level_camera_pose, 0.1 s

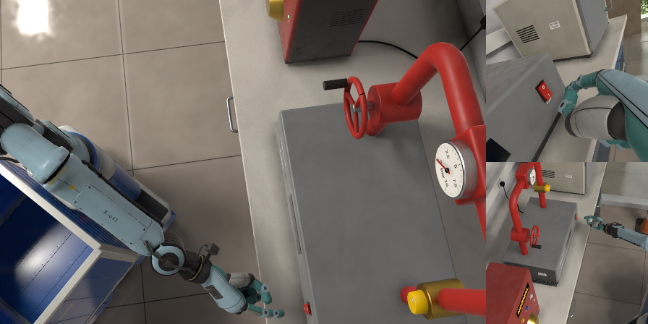R 64 1142 -9, 78 58 22, 27 0 -96, 0, tips 39 93 112, 34 131 144, 6 48 76, -11 45 70, -26 45 65. Camera 2093, 1 97 25, 100 -1 0
R516785248578558522527500404000t500500500i500500500m500500500r500500500l500500500

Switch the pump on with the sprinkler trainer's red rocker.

R524789249
